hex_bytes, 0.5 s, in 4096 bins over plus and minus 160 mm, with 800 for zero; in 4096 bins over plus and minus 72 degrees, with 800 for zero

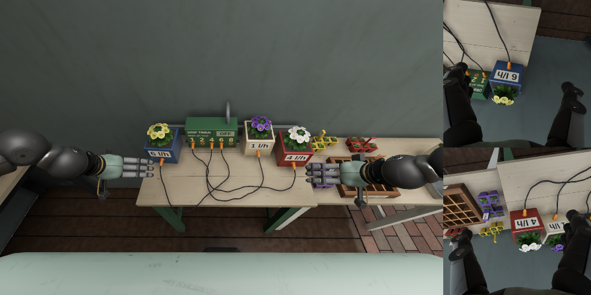R 394 556 281, -8 91 42, -100 -9 2, 126, tips 0 -88 137, 23 86 139, 0 86 139, -23 86 139. L -342 558 305, 8 91 41, -100 8 1, 126, tips 0 87 137, 23 -86 139, 0 -86 139, -23 -86 139. Base. Head 0 54. Camera 1608, 0 81 59, 100 0 0

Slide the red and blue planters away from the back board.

80C8027FA8008008000008008008008008008008008008008008008008088007FD800800800000800800800800800800800800800800800800800800800800800
